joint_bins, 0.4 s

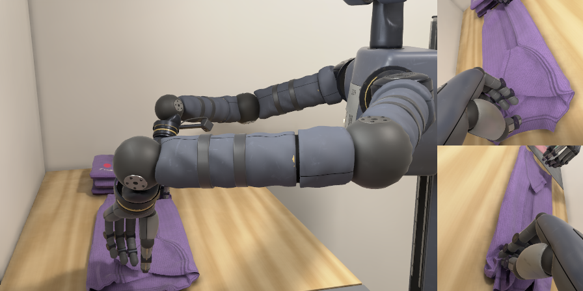R joints 71 20 -71 80 89 -65 -47, 569 27 827, 16 2 -99, -10 100 0, 0, tips 13 41 125, 22 49 125, 2 49 126, -13 47 122, -28 49 110. L joints 81 72 -83 75 122 -72 -69, 530 432 852, 0 0 -100, -40 92 0, 16, tips 15 -34 124, 23 -64 126, 3 -66 127, -13 -68 123, -29 -69 110. Torso joints 578. Base. Camera 349 1184 1226, 7 -97 -23, -100 -7 -2

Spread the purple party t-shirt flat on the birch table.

128 128 128 128 128 128 128 1 128 128 128 128 128 128 128 128 128 128 128 128 128 128 128 150 108 121 122 124 123 149 115 128 130 127 126 127 127 129 126 127 128 127 128 128 126 128 128 128 128 128
